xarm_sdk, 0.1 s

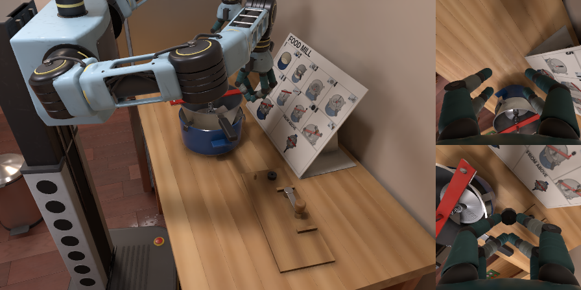R 492 -36 210, 0 -1 -100, 81 -58 1, 20, tips 18 -17 131, 19 19 131, -19 5 127, -19 -7 127. L 461 288 235, 0 0 -100, 88 -48 0, 52, tips 19 34 131, 19 -34 131, -19 -34 131, -19 34 131. Base. Camera 319 -849 680, 7 79 -61, 100 -9 0
right.set_servo_cartesian([491.8, -36.4, 209.9, 179.6, 0.4, 54.5])
right.set_gripper_position(151)
right.move_thumb(18.4, -17.0, 130.7)
right.move_index(18.6, 19.0, 131.2)
right.move_middle(-18.6, 5.0, 127.3)
right.move_ring(-18.6, -6.6, 127.4)
left.set_servo_cartesian([461.5, 287.5, 234.6, -179.8, 0.0, 61.6])
left.set_gripper_position(394)
left.move_thumb(18.8, 34.2, 131.1)
left.move_index(18.6, -33.8, 130.7)
left.move_middle(-18.6, -34.2, 130.9)
left.move_ring(-18.6, 33.7, 131.1)
base.move(0.0, 0.0, 0.0)

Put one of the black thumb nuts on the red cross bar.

right.set_servo_cartesian([475.3, 34.5, 235.5, 179.8, 0.1, 54.6])
right.set_gripper_position(37)
right.move_thumb(18.4, -4.2, 125.3)
right.move_index(18.6, -2.5, 122.7)
right.move_middle(-18.6, -3.5, 123.2)
right.move_ring(-18.6, 1.4, 124.1)
left.set_servo_cartesian([461.5, 288.0, 234.4, -179.8, 0.1, 61.6])
left.set_gripper_position(397)
left.move_thumb(18.8, 34.7, 130.5)
left.move_index(18.6, -34.1, 130.8)
left.move_middle(-18.6, -34.5, 130.9)
left.move_ring(-18.6, 34.0, 131.2)
base.move(-0.1, 0.1, 0.0)
